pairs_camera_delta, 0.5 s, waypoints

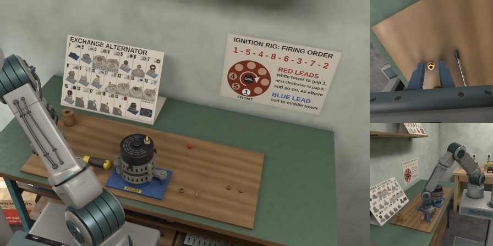R -476 138 1402, -4 75 66, 55 -54 64, 26. Base. Camera 1087, 4 -74 -67

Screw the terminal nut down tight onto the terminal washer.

position x=+0 y=+0 z=+0 grip=-26 | base forward=+0 left=+0 turn_left=+0.0
